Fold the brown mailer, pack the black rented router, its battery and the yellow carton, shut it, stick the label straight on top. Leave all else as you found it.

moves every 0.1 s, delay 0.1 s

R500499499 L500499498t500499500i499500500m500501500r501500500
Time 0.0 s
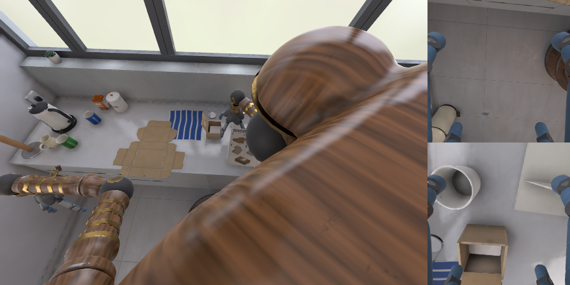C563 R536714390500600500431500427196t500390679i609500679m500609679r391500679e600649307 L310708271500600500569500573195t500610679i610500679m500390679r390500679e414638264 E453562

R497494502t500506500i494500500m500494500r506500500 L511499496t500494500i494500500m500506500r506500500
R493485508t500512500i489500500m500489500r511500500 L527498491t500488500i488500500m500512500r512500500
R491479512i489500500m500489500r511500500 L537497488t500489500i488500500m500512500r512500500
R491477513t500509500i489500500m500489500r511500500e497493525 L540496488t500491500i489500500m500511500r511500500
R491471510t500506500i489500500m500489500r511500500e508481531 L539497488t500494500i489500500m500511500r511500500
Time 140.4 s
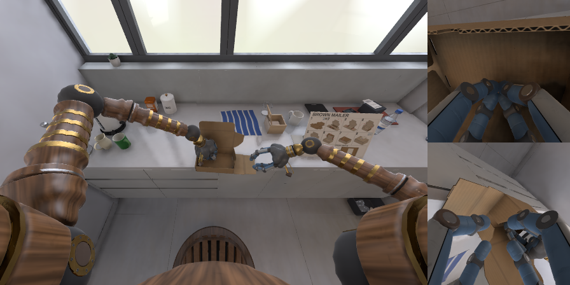C552 R567681348423564507437423511046t500468679i533500679m500533679r468500679e666608252 L501701372535593510426534442002t500509679i511499681m500488680r489499680e396572339 E500552

R516510492 L498513500t500486493i480501488m500521488r521502488
L499516500t500478486i467502477m500534477r534502477
Lt500474481i459502468m499542468r541503468
R499501502
L500514500
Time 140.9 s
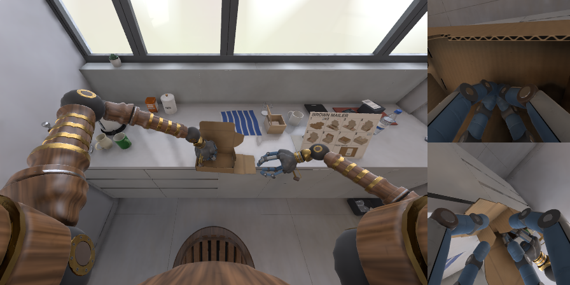C552 R574685346421562505439421503048t500466679i534500679m500534679r466500679e665611251 L501702373535593511426535442000t500505678i510497680m501487681r491496679e396574340 E500552

hold
R498508500
R496526499e493514503
R494538499e490520504
R493538501e489521505
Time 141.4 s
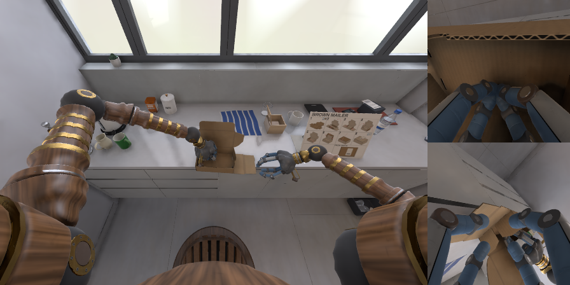C552 R573695346421561505439421503048t500466679i534500679m500534679r466500679e662616252 L500702373535593511426535442000t500505678i510497680m501487681r492496679e396574340 E500552

R489530501e490517507
R481515502e493509509
R477500503e497502510
R479490502e501496509
R486480502e505490506
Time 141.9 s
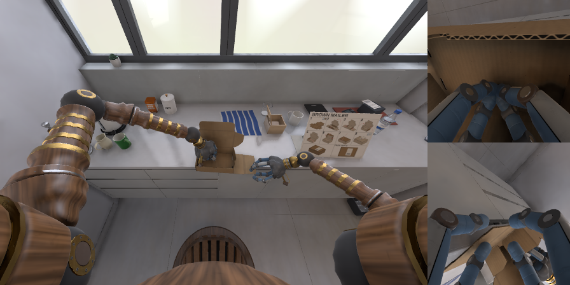C552 R564701347421562505439421503048t500466679i534500679m500534679r467500679e659621256 L500702373535593511426535442000t500505678i510497680m501487681r492496679e396574340 E500552

R492472503e507486505
R493469505e507485506
R491468507e506485509
R488469509e504486512
R485471511e502488515
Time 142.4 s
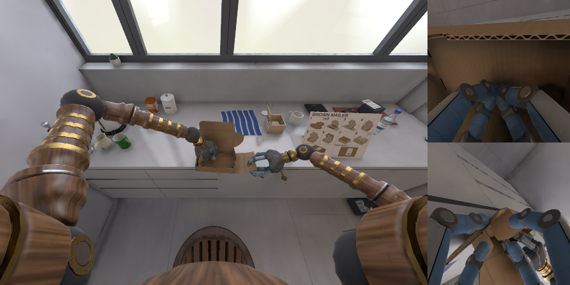C552 R559685350422562505438422504050t500465679i534500679m500534679r466500679e663612260 L500702373535593511426535442000t500505678i510497680m501487681r492496679e396574340 E500552

R482473511t500502499e501489517
R479475511e500491518
R476478511500500501500e498494519
R474481509500500503500e495500517
R472484508500501504500t500502500e493504515
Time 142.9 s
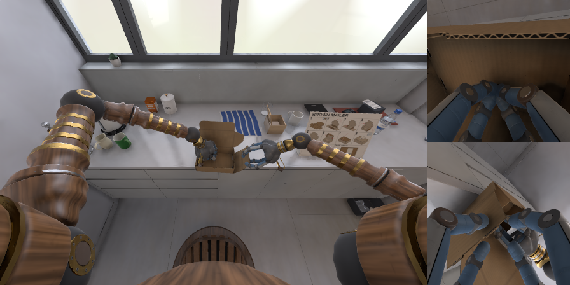C552 R549673356421562504439421504049t500466679i534500679m500534679r466500679e662607270 L500702373535593511426535442000t500505678i510497680m501487681r492496679e396574340 E500552

R471488507498503505500e492508514
R473491507494505507500e491511512
R475495507490507508500e490513511
R478499507487509507500i499500500m500499500r501500500e490512510
R481502505485510506500e492507511
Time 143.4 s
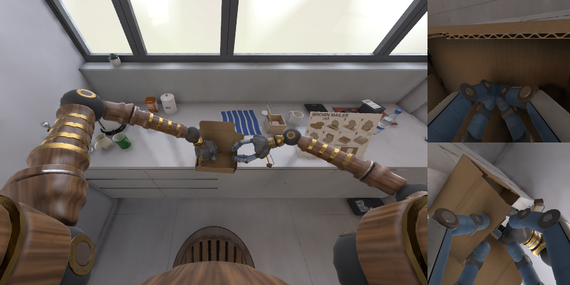C552 R534668360415553505449416518048t500467679i534500679m500534679r467501679e657612278 L501702373535593511426535442000t500505678i510497680m501487681r492496679e396574340 E500552

R484504504485510504500t500502499i497500499m500498499r502498499
R486506503485509502500t500507497i490500496m500491496r509497496
R488507503485509501500t500514494i481500491m500481491r519498491
R490506503486508500500t500521490i471500484m500471485r529499484
R493505502490507500500t500515493i479500489m500479489r521500489
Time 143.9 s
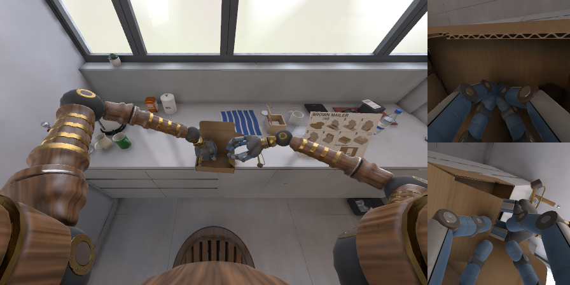C552 R526670362414550505459424550025t500477675i521500674m500522673r480500673e655610284 L500702373535593511426535442000t500505678i510497680m501487681r492496679e396574340 E500552

R497505501494504499500t500512494i482500490m500483490r517500490
R499505501496503499500t500504499i493500498m500493497r506501498e499494507
R500505501496502499500t500507497i488501494m500488494r512501494
R501505500497502498500t500486509i517501511m500516511r483501511
R501505500497502498500t500490508i512501510m500512510r487501510
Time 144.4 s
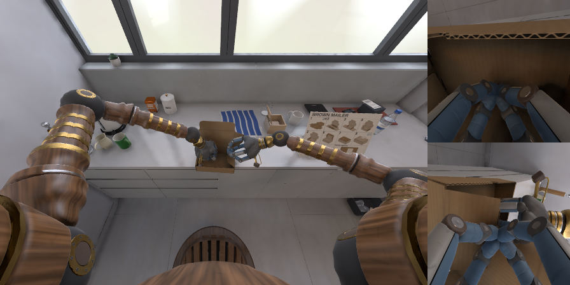C552 R526673362415552505461431561005t500487671i509499669m500511669r491499669e655607287 L501702373535593511426535442000t500505678i510497680m501487681r492496679e396574340 E500552

R501505501497502498500t500492507i510500509m500510508r489500509
R500505501497502498500t500499503i501500503m500501503r498500503
R500505500497502498500t500502502i496500501m500496501r503500501
R501505500496502499500t500503501i495500500m500495500r504500500
R501505501496502499500t500503501i494500499m500494499r504500500
